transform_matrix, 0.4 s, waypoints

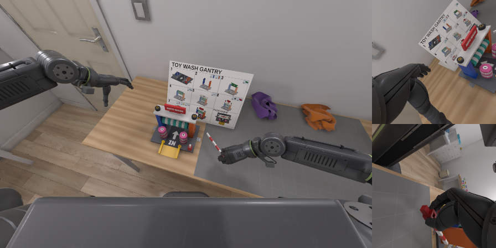R 309 -170 79, 38 20 -90, -46 89 0, 15, tips 12 23 105, 19 50 105, 6 51 105, -8 35 48, -18 34 44. L 502 278 254, 0 0 -100, -82 57 0, 81, tips 12 23 95, 18 -102 96, 3 -103 97, -11 -103 94, -24 -97 79. Base. Head 0 56. Camera 123 0 622, 55 0 -83, 1 -100 0
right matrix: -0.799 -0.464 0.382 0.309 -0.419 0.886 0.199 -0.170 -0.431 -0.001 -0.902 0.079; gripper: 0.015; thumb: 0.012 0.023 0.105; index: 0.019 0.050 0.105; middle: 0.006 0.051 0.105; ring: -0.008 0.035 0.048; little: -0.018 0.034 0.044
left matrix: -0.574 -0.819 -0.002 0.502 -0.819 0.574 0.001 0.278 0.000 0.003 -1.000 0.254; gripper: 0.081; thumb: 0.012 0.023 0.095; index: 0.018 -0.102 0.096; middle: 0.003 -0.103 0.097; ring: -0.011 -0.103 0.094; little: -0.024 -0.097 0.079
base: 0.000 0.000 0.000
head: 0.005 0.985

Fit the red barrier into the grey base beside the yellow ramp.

right matrix: -0.624 -0.722 0.298 0.294 -0.653 0.692 0.309 -0.147 -0.429 -0.002 -0.903 0.094; gripper: 0.000; thumb: 0.014 0.045 0.097; index: 0.018 0.040 0.101; middle: 0.004 0.040 0.100; ring: -0.009 0.035 0.047; little: -0.018 0.035 0.043
left thumb: 0.012 0.024 0.095; index: 0.018 -0.103 0.096; little: -0.024 -0.099 0.077
